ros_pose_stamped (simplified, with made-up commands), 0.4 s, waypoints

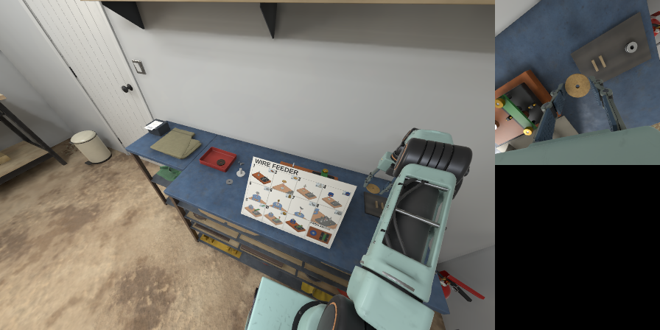R 669 -221 908, 2 -1 -100, -28 -96 0, 54. Base. Camera -5 166 1543, 65 26 -71, 37 -93 0
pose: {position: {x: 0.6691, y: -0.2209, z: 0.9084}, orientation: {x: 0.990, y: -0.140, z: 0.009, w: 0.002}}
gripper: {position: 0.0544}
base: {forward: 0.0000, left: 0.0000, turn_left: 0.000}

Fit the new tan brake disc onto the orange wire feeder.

pose: {position: {x: 0.6745, y: -0.1062, z: 0.9667}, orientation: {x: 1.000, y: -0.020, z: 0.008, w: 0.001}}
gripper: {position: 0.0447}
base: {forward: 0.0000, left: 0.0001, turn_left: 0.000}
